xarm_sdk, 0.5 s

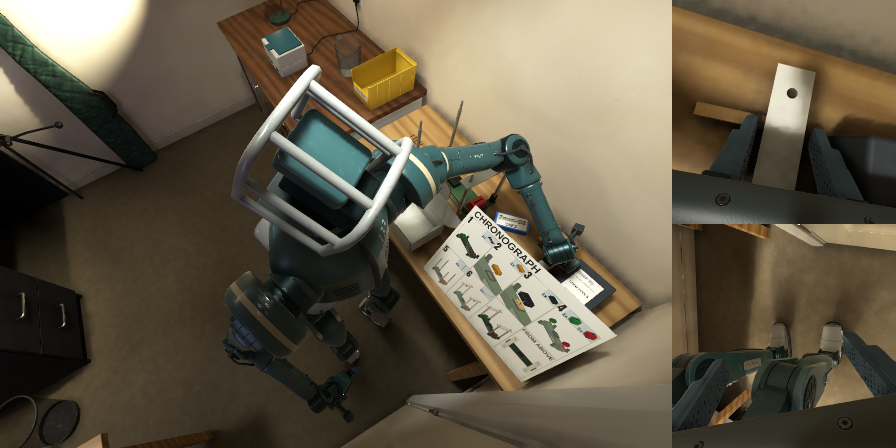R 203 -210 625, 12 43 -90, 12 -90 -41, 104. L 456 535 846, 14 51 -85, 97 -25 1, 48. Base. Camera 311 -161 1896, -41 26 -87, 71 69 -13
right.set_servo_cartesian([202.5, -209.9, 625.2, -155.2, -9.2, 3.6])
right.set_gripper_position(804)
left.set_servo_cartesian([455.7, 534.6, 846.5, 179.2, -31.7, 76.2])
left.set_gripper_position(369)
base.move(0.0, 0.0, 0.0)

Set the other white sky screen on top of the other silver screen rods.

right.set_servo_cartesian([202.6, -210.1, 625.2, -155.2, -9.2, 3.7])
left.set_servo_cartesian([455.0, 534.5, 846.5, 179.8, -31.5, 75.9])
left.set_gripper_position(0)
base.move(-0.2, -0.1, 0.0)
